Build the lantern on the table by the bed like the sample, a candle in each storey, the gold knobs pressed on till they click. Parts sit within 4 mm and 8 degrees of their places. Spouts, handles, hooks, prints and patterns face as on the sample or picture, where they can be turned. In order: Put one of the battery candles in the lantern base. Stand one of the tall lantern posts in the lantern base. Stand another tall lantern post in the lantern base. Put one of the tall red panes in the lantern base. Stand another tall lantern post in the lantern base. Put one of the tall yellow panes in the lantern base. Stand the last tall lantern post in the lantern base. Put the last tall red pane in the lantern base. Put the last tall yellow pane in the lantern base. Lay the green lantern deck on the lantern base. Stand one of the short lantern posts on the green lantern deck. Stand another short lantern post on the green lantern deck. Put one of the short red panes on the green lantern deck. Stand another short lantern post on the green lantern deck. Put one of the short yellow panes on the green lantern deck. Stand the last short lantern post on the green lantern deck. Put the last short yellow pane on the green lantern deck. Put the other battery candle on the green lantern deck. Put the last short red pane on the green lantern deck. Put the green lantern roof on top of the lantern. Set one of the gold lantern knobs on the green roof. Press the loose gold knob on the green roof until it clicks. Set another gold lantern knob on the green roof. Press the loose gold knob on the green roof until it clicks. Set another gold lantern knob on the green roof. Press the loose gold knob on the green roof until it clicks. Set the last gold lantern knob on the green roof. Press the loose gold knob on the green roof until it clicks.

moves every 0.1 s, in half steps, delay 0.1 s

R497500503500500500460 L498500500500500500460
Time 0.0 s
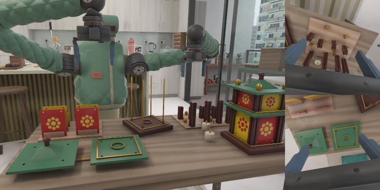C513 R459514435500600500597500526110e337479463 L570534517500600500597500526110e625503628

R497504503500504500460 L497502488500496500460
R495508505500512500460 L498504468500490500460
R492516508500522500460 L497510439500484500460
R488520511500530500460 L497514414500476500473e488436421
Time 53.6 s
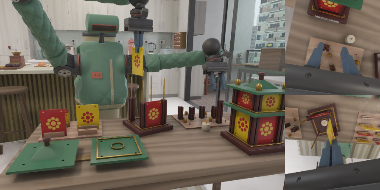C513 R498503466500600500412500452002e372439481 L595548481509589456402500479038e627513626

L507532502500502500500
L498516500
hold
hold
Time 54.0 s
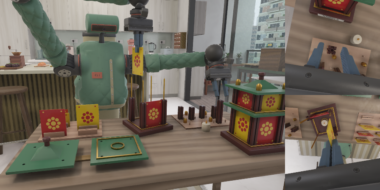C513 R498503466500600500413500451002e372439481 L596553481509589456402500480038e627514626

hold
L499500502
hold
R494502501 L496500501
hold
R494500501 L494498501
hold
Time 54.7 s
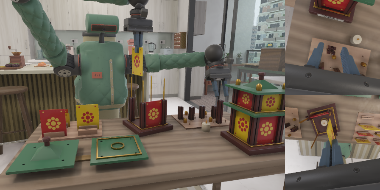C513 R497503466500600500413500451002e371439481 L596553481509589456402500479038e627514626

hold
R496518501 L498516500
R496536501 L498534500
R498556499502500501500e516520481 L498546500
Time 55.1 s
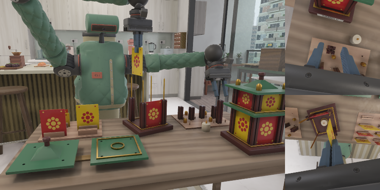C513 R497505466500600500413500451002e371440480 L595555481509589456402500480038e627515626

R498566499504500501500e521524478 L499544502
R498578500504500501500 L499536502
R498582500504500501500 L499524502
R498568500502500501500 L496510501
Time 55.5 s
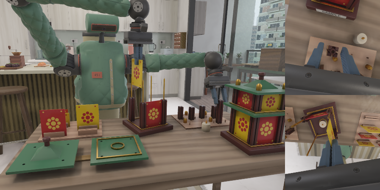C513 R497520466499600503413500452002e373445475 L595563481509589456402500479038e627516627

R496554501
R497534503
R499522502
R500510500
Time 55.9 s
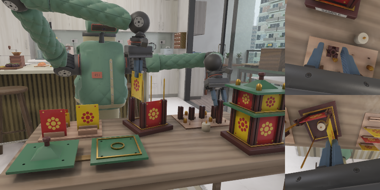C513 R497530465498600504413500451002e374449473 L595564481509589456402500479038e627516627

R500506498498500499500
R498504500495500497500
R497508503
R495514505498500499500 L499500502
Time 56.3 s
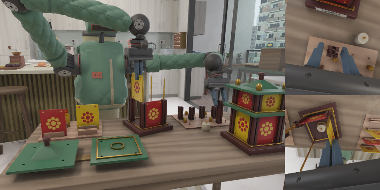C513 R498531465499600502413500452002e374449473 L595564481509589456402500479038e627516627

R495524505498500499500
R497540503e515512492
R496556501e519520487
R497576503e524530481
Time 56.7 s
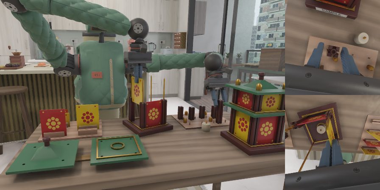C513 R497538466500600500413500452002e375450472 L595564482509589456402500479038e627516627

R499586502e525536477
R498580500
R497566503
R497546503
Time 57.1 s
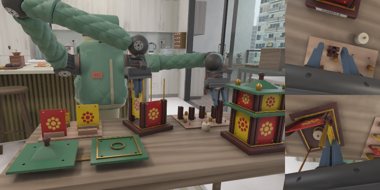C513 R497554466500600501413500451002e378457468 L595564481509589456402500479038e627516627

R497528503
R498512500
hold
hold
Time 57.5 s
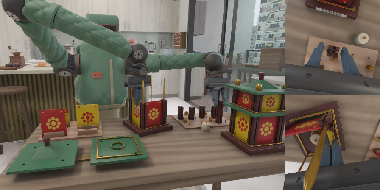C513 R497559466500600500413500452002e379458467 L595564482509589456402500479038e627516627

hold
hold
R497500503500500500518 L498500500500498498461
hold
L496500501500500500500
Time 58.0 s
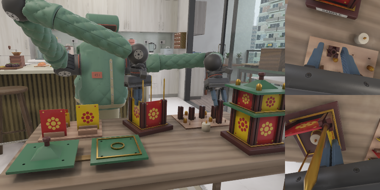C513 R497559466500600500413500451010e379458467 L595564481510589456402500479031e627516626

R498502500
hold
hold
R498496500 L499496502
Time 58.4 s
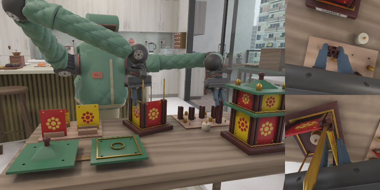C513 R497559466500600500413500452020e379458467 L595564481509589456402500479020e627516626

R499482502 L499480502
R496464501 L496460501
R483450498500494500500 L484438502500498500500e500478485
R465448492500486500500 L469424506e499472482
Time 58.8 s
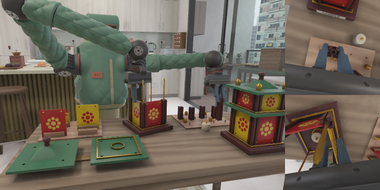C513 R496553466499600501413500450020e377456468 L594557482509589456402500479020e627515626

R440464484500476498500 L444418508500494500500e497462474
R423488481500468498500e429518497 L424428509500492500500e497462464
R414500477500462500500e424522495 L409432509500492498500
R416500478500462500500e426522494 L405440510500492500500
